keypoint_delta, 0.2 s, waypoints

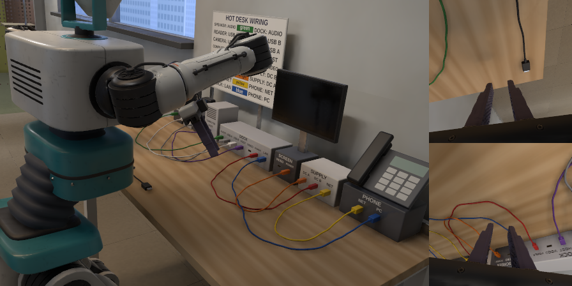R 26 429 1125, 51 86 -4, 9 0 100, 31. L -398 429 1490, -23 87 45, -88 1 -47, 31. Base. Camera 1284, 2 34 94, 100 -6 0

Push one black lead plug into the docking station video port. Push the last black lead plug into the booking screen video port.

R500500500500500500500500500 L500500500500500500500500500 B500500548
